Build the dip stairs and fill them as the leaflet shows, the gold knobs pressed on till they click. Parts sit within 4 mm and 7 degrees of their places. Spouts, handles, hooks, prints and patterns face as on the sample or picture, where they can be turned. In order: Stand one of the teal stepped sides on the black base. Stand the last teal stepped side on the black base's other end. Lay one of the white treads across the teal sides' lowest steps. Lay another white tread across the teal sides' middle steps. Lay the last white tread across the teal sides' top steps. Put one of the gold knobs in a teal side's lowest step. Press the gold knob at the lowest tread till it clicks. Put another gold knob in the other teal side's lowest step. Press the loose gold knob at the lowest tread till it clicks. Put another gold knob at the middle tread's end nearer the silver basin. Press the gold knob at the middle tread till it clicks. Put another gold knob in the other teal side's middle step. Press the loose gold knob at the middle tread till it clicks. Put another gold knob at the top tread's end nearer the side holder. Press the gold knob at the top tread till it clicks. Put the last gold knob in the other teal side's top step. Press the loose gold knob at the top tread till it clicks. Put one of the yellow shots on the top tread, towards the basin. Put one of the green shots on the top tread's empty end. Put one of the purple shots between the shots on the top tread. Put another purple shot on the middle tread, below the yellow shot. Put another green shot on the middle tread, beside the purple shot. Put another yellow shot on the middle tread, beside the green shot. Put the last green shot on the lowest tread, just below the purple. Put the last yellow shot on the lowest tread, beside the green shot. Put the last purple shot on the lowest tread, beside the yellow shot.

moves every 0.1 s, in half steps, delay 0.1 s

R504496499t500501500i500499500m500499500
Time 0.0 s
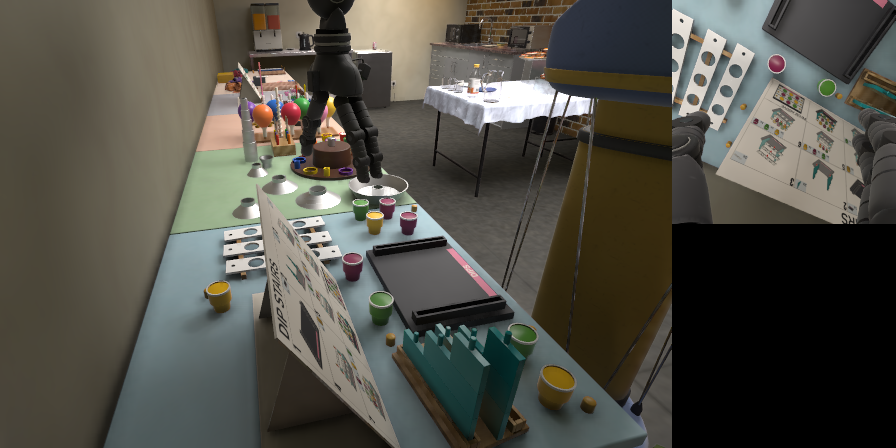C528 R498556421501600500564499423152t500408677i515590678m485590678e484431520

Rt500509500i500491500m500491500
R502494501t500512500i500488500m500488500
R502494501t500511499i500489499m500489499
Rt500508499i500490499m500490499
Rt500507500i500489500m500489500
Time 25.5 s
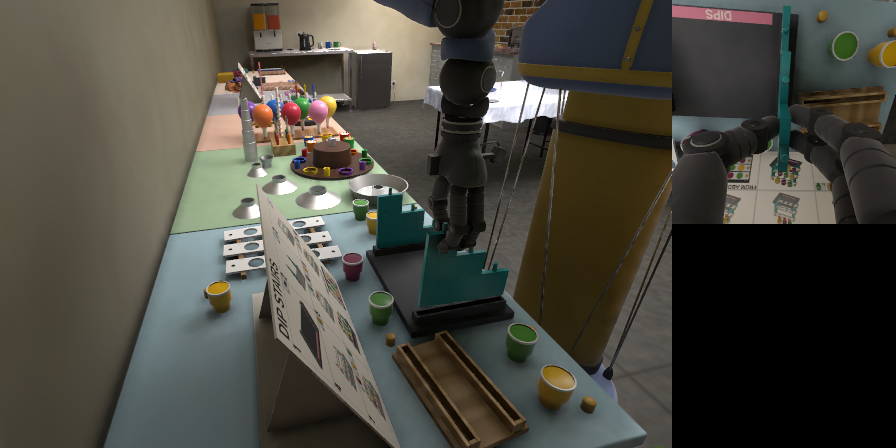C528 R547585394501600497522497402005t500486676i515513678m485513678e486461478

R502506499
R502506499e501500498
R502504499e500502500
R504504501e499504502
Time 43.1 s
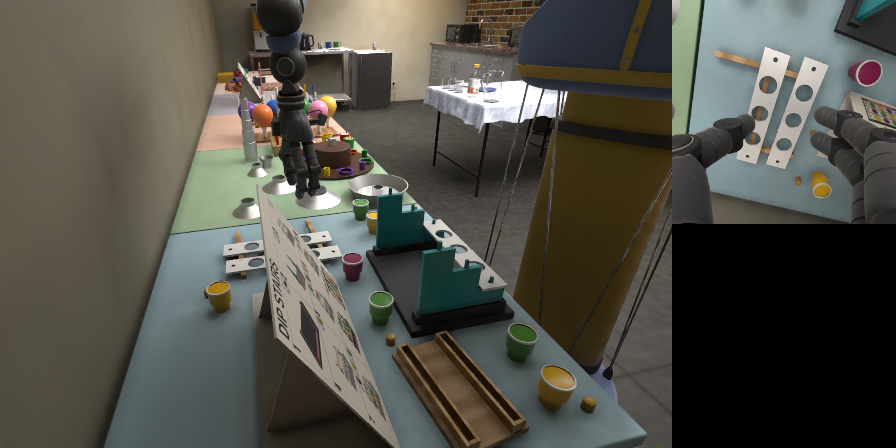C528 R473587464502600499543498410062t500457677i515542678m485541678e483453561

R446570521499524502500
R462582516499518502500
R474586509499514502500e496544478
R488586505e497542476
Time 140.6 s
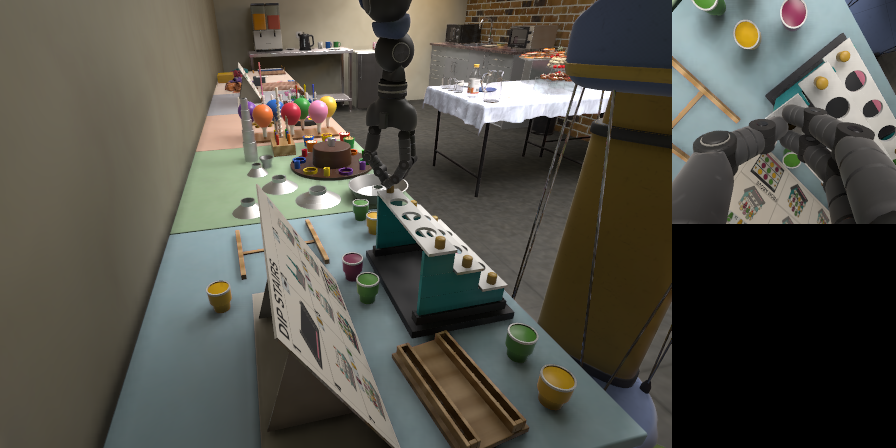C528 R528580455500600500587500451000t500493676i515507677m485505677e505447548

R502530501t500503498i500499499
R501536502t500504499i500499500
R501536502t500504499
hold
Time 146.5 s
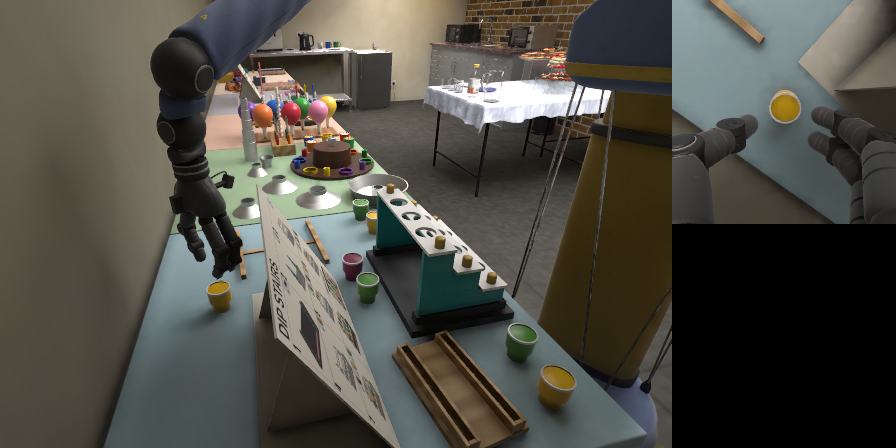C528 R434606410501600500579499438056t500460677i515538678m485538678e503466481

R504536501
R504514499
hold
hold
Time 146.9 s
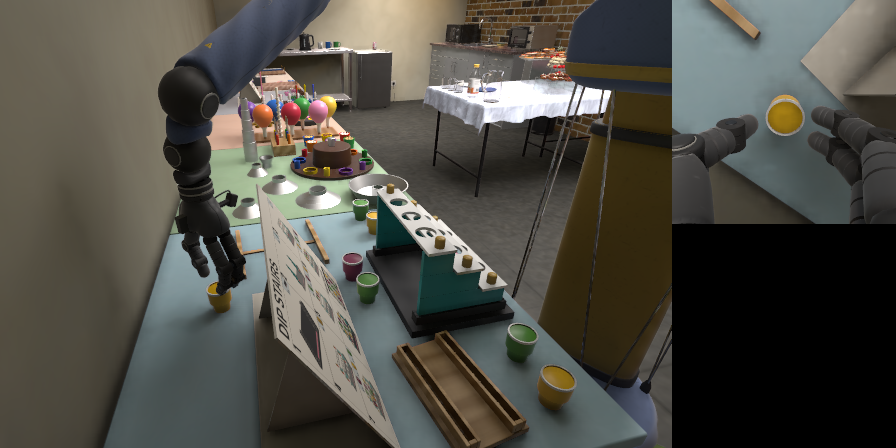C528 R434613410501600500579500438056t500460677i515538678m485538678e504473478

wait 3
R504496501
hold
R503494503
hold
R504496501
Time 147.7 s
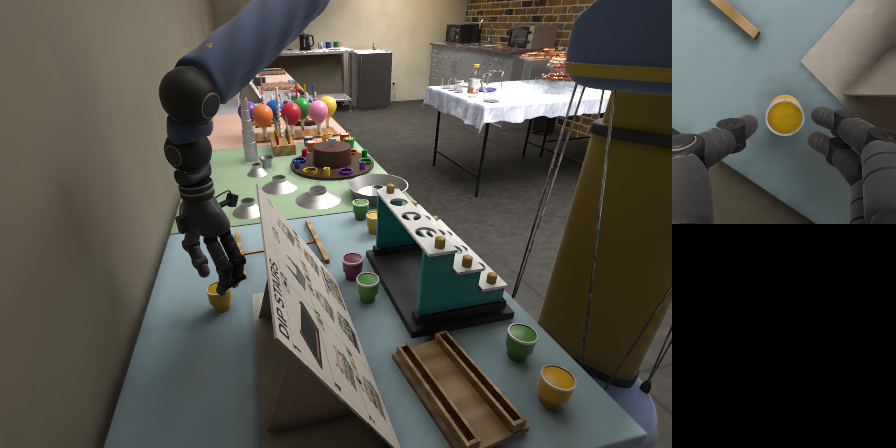C528 R434613410500600500579500438056t500460677i515538678m485538678e504472479

hold
R504502499
R504508501500502500500
R504520501
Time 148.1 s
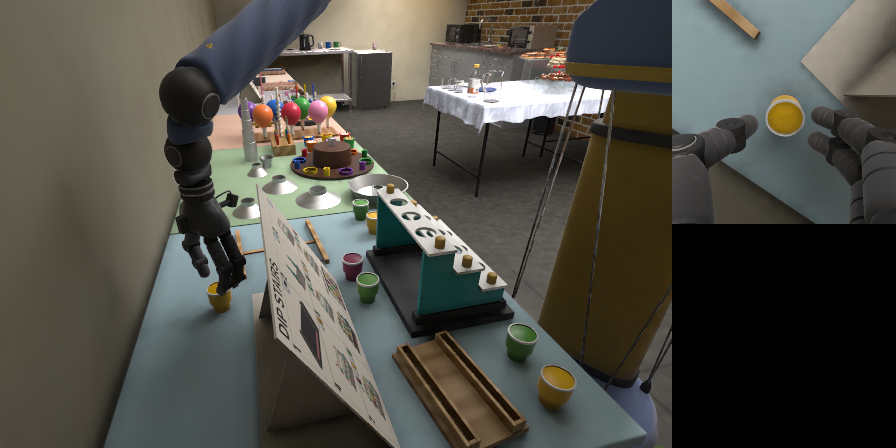C528 R435614410500600500579500438056t500460677i515538678m485538678e504473478

R504528501
R504530499
R504524501
R504514501t500506500i500495500m500495500
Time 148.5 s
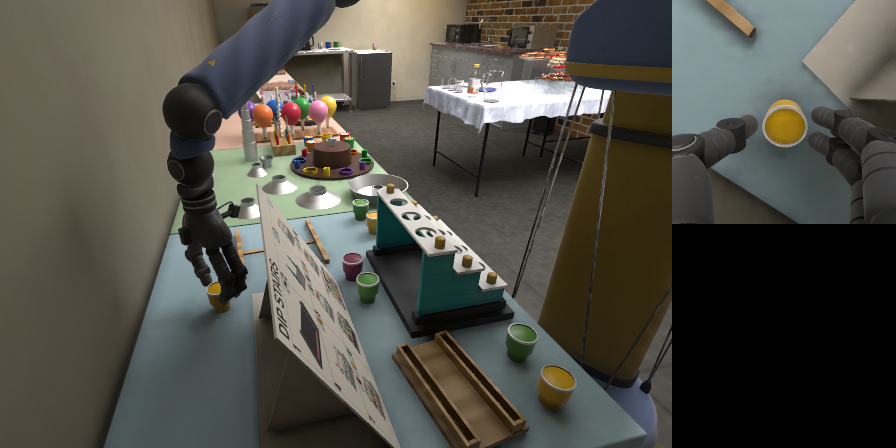C528 R435620410501600500578499438056t500460677i515538678m485538678e506477476

R504504501
Ri500495500
R504498501t500506500i500494500m500495500
Rt500506500i500494500m500495500
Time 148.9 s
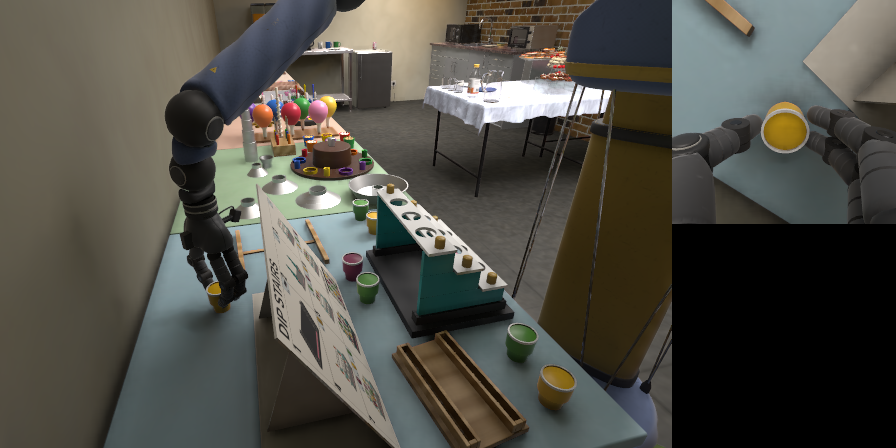C528 R435622410500600500578499438045t500466677i515533678m485534678e506479475

Rt500506500i500494500
Rt500502499i500499499m500499500
Rt500505498i500497498m500497499
Rt500508497i500494498m500495498
R504488501m500494499
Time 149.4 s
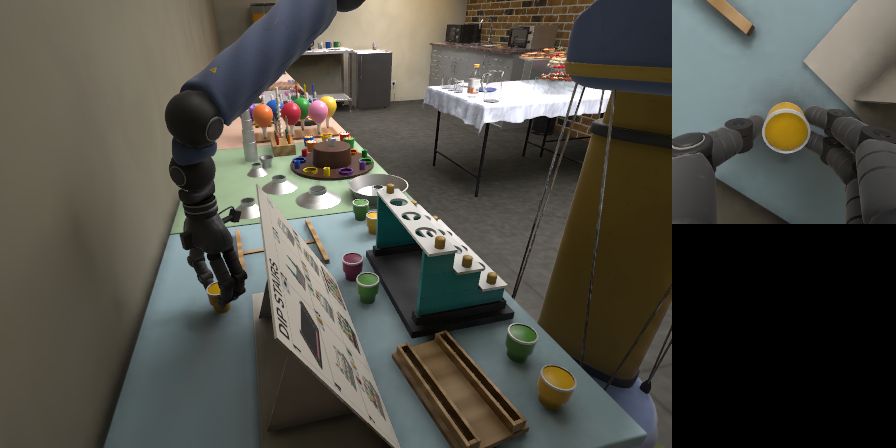C528 R435622410500600500578500438040t500469677i515531678m485531678e506480475

R504476499t500508498i500493499m500494499
R504454501e493476496
R504428501
R502404501
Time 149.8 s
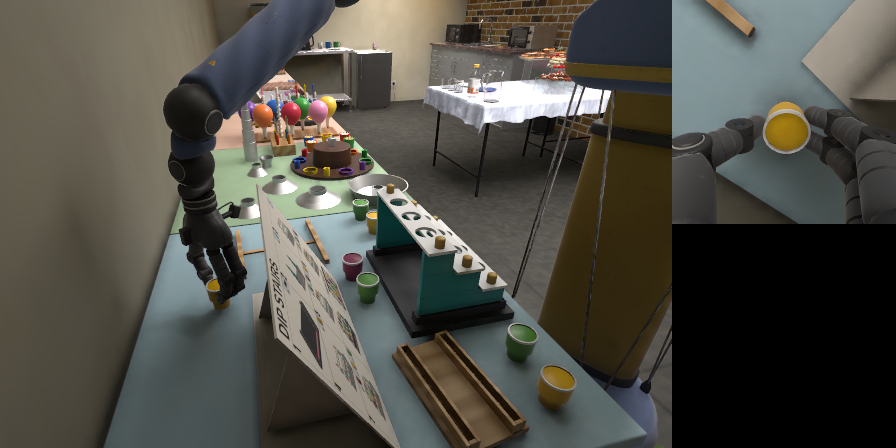C528 R435618410500600500578500438038t500470676i515530678m485531678e505476477

R504390501501500498500
R504384501
R502382499
R502384501e496436505
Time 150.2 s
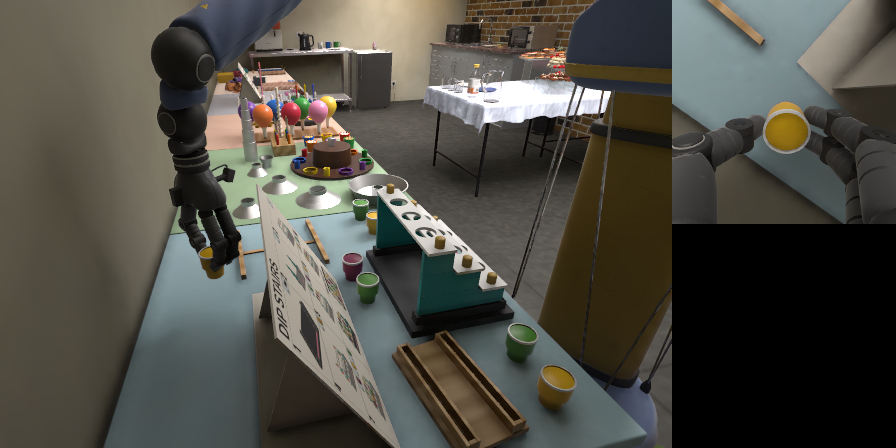C528 R435597410500600500578500438038t500470676i515530678m485531678e502461484

R504384499
R508380500
R515382505
R533390510
